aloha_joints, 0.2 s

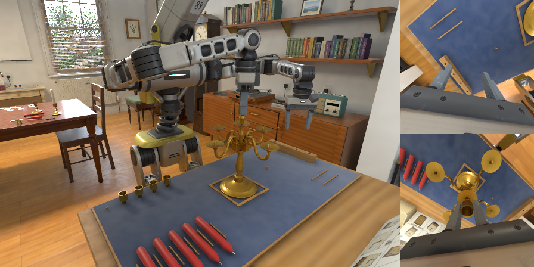R joints 102 0 -82 76 -80 101 -154, 420 66 1128, 0 -1 -100, -78 62 0, 26. L joints 100 71 -101 101 -87 88 -13, 425 377 1014, 0 0 -100, -66 -75 0, 69. Torso joints 463. Base. Camera 941 -453 1316, -78 52 -35, 56 83 -1
[1.737, 1.248, -1.757, 1.754, -1.522, 1.529, -0.225, 0.62, 1.775, 0.007, -1.427, 1.332, -1.402, 1.764, -2.686, 0.24, 0.463, 0.000, 0.000, 0.000]

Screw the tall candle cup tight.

[1.736, 1.248, -1.757, 1.754, -1.523, 1.528, -0.225, 0.62, 1.798, 0.011, -1.459, 1.332, -1.370, 1.737, -2.264, 0.00, 0.464, 0.000, 0.000, 0.000]
